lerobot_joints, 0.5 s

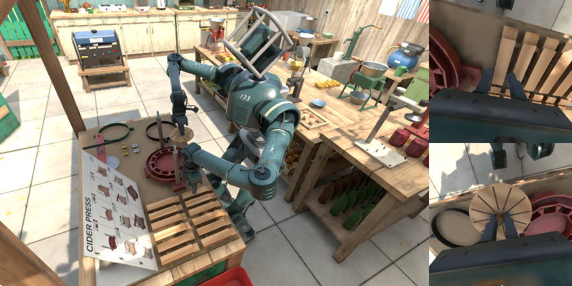R joints 102 48 -108 127 -87 79 -103, 341 -167 121, -4 -1 -100, -1 100 -1, 17. L joints 85 46 -99 113 -98 80 -112, 408 170 72, 0 0 -100, 1 100 0, 36. Torso joints 379. Base. Camera 621 760 846, -36 -68 -64, -90 43 5
{"right_j1.pos": 101.7, "right_j2.pos": 48.2, "right_j3.pos": -108.4, "right_j4.pos": 127.3, "right_j5.pos": -87.5, "right_j6.pos": 78.5, "right_j7.pos": -103.0, "right_grip.pos": 15, "left_j1.pos": 85.5, "left_j2.pos": 45.8, "left_j3.pos": -98.6, "left_j4.pos": 113.0, "left_j5.pos": -97.6, "left_j6.pos": 80.1, "left_j7.pos": -112.5, "left_grip.pos": 33, "t1.pos": 379.2, "forward.pos": 0.0, "left.pos": 0.0, "turn_left.pos": 0.0}

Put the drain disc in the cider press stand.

{"right_j1.pos": 98.8, "right_j2.pos": 26.7, "right_j3.pos": -105.2, "right_j4.pos": 108.1, "right_j5.pos": -84.6, "right_j6.pos": 77.1, "right_j7.pos": -100.7, "right_grip.pos": 0, "left_j1.pos": 85.7, "left_j2.pos": 45.9, "left_j3.pos": -98.4, "left_j4.pos": 113.2, "left_j5.pos": -97.4, "left_j6.pos": 80.3, "left_j7.pos": -112.4, "left_grip.pos": 33, "t1.pos": 376.6, "forward.pos": -0.1, "left.pos": 0.0, "turn_left.pos": 0.0}
